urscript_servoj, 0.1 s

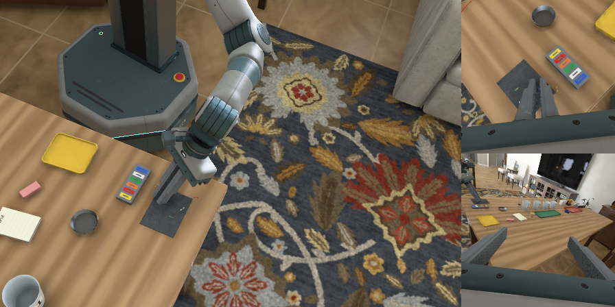R joints 32 26 -19 122 -119 62 -16, 645 -62 226, 56 78 -26, 83 -55 13, 128. L joints 17 52 11 84 -114 87 145, 604 621 26, 45 -22 -86, -43 -90 0, 9. Torso joints 648. Camera 1008 937 1070, -48 -20 -85, -52 85 10
servoj([0.5502, 0.4574, -0.3279, 2.1263, -2.0790, 1.0820, -0.2858]) # right
rq_move(0) # right
servoj([0.2972, 0.9160, 0.1950, 1.4653, -1.9910, 1.5194, 2.5313]) # left
rq_move(237) # left
set_torso([0.648])

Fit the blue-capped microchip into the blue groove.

servoj([0.2965, 0.9136, 0.1931, 1.4611, -1.9929, 1.5153, 2.5278]) # left
rq_move(236) # left
